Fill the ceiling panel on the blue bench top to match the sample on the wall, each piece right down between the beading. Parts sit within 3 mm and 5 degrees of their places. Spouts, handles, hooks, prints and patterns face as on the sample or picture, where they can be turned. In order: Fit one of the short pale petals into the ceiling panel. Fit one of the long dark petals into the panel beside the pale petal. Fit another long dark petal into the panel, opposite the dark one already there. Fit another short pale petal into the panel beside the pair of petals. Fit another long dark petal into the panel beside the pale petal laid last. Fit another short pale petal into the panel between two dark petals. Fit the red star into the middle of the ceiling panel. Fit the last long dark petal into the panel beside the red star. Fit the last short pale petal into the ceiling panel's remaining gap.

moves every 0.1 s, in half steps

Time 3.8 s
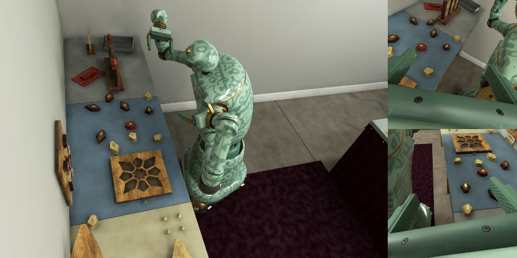C547 R486728596514539409406477476110e493774663 L524711475447542573580496560110e552759415

R504500497 L503504495
R505496496e522500518 L505500496
R506484496e537480533 L507488495e521472498
R508470497501500503500e549458541 L509474496499500502500e532460499
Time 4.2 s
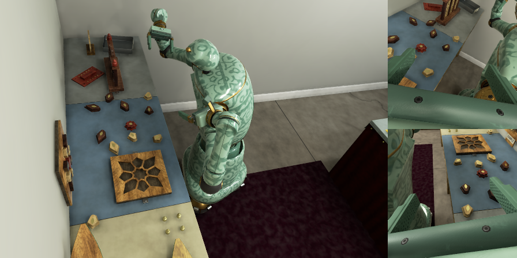C547 R486726596514539409406477476110e495771665 L524709475447542574580496560110e553757415

R508456497e553444541 L511462497e535448498
R506448496e549436536 L507454495e539436498
R504446497e542436528 L503450495e542430497
R502452496e538444522 L503456495e535436498
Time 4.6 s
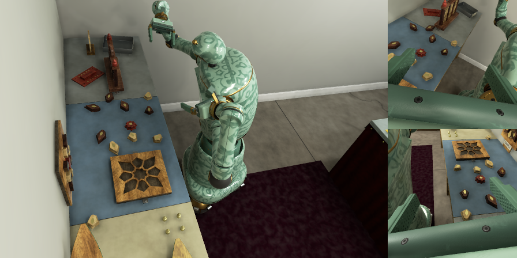C547 R487715596513540409406476475110e503756671 L525698475447542573580496560110e560747415

R502456496e536448518 L505460496501500503500e531440500
R500458496e534450517 L503462495e530442499
R502458496e533452515 L503464495e528440498
R502458496e531452514 L503464495500498500500e530438499
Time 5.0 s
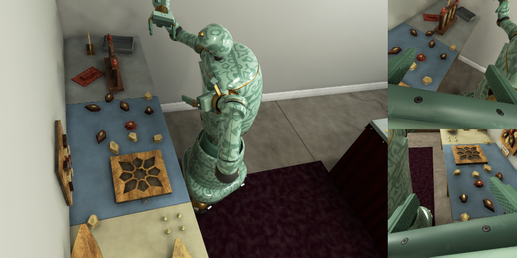C547 R487705596514540409406476475110e508744673 L525688475447541574580497560110e565737416

R502458496e531452514 L503462495e530434498
R502462496e531452514 L504464493e530436499
R500460496e529450513 L503464495500500500500e530434498
R498462495e529450513 L501466494e530434499
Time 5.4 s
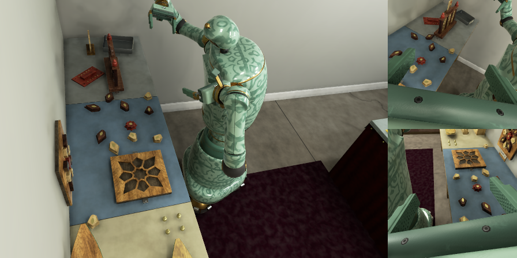C547 R487696596514540409406476475110e512732675 L524678475447542573580496560110e570728416

R499472497e533454515 L501474494500500500500e524444501
R499486497501500498500e530470516 L501488494
Re519488512 L501502494
hold
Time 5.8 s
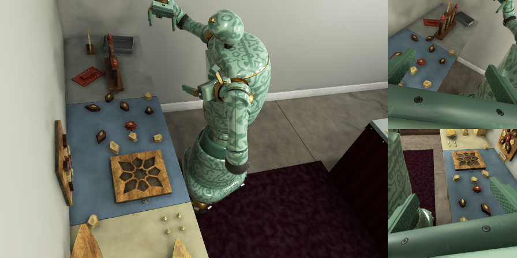C547 R486693596514540409406477475110e515725676 L524676475447542574580496560110e572723417

R500498496500502500500
hold
hold
L494516499498498499460
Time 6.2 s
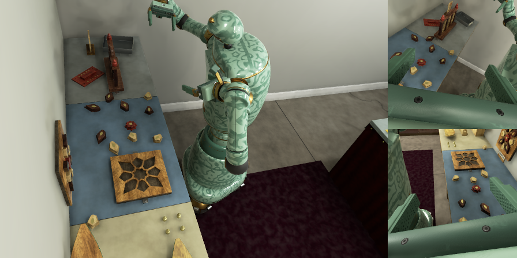C547 R486693596513539409406477476110e515725676 L523676475446542573580496560107e572723417

L479530501496494498460
L468546501495492497463
L458560503493490496500
R505500496 L449572508493488496500
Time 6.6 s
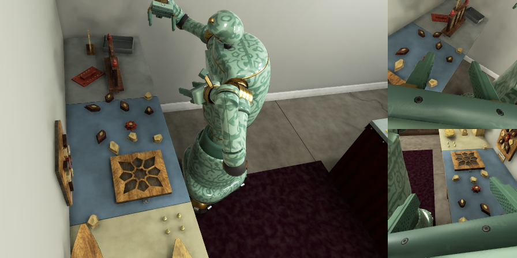C547 R486693596513539409406477476110e515725676 L514687477443546568575497566055e571728418

L444582509493486496500
L444586509493488496500
L445588510493488496500
L445588510493488496500
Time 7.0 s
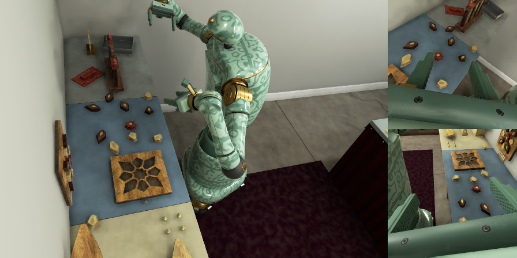C547 R486693596513540409406477476110e516725676 L501705480439551560569498573055e572736421

L447588511493488496500
L449590512493490496500
L452592511495490497500
L453592512495490497500e474510507
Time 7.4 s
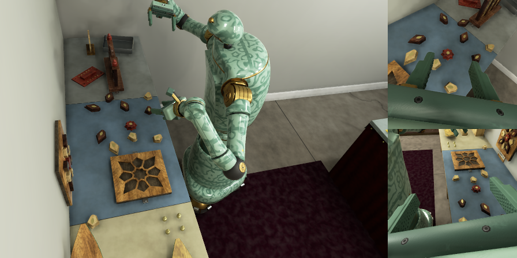C547 R486693596513540409406477476110e516725676 L489724484436556553563499577055e573740422

L455592513496492495500
L455592513497492496500
L455594513496492498500
L455594513496494498500
